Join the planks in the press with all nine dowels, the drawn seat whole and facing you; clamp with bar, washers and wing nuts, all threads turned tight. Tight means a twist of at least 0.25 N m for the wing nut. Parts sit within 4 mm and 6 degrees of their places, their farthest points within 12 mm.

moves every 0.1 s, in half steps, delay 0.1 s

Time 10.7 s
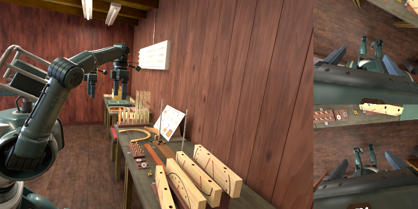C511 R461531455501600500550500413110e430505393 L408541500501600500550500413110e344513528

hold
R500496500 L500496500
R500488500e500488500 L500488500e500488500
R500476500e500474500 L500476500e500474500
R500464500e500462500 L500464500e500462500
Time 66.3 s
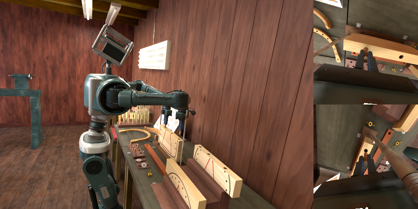C511 R553594530500600498445498417011e534530458 L529602588501600500537500407011e465531623

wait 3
R496518504500500498500
R495532506500500496500
R494536504e499508508 Le500504502
R500532502
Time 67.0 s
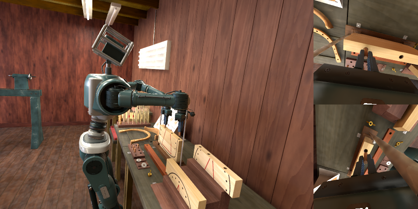C511 R552597530501600498445499417011e534531459 L529602588501600500537500407011e465531623

R502526500
R502522500
R500518500
R500514502
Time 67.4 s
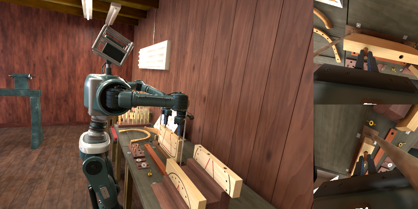C511 R552603530502600498445499417011e534533459 L529602588501600500537500407011e465531623

R500510502
hold
hold
R500516500 L498516500
R500522500500500502510 L498522500500500502510
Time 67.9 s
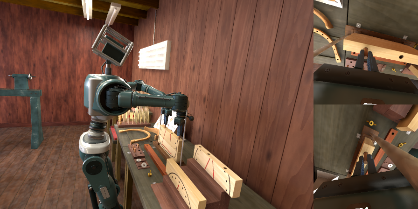C511 R552604530502600498445499417011e534534460 L529602588501600500537500407011e465531623

R500522500498500502507 L498522500500500502507
R500518500
L500498500
R498492498502500498500 L498490500
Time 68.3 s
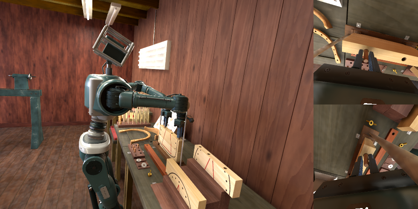C511 R552607530501600497445498417018e534535460 L529605589500600500537500407018e465533623

R502464500500500496500 L502464500
R502440502495500492500 L504440500
R500450500 L502450500
R498478500 L498480500
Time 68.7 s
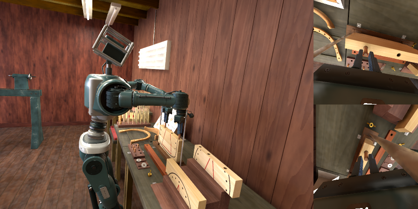C511 R552600530504600496444499417018e534531460 L530598588500600500537500407018e464530624

hold
L502500500
hold
R500502500500500500482 L500500500500500500482
